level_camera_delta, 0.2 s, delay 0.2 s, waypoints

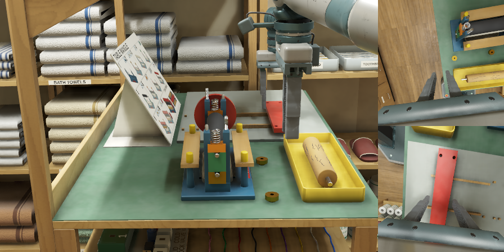R 259 443 1563, 0 100 0, -100 0 5, 74. L 180 316 940, -1 100 0, 4 0 100, 31. Base. Camera 504, -1 31 95, 100 4 0

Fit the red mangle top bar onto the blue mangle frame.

R500530499500499500500 L500499499500500501499 B500500500
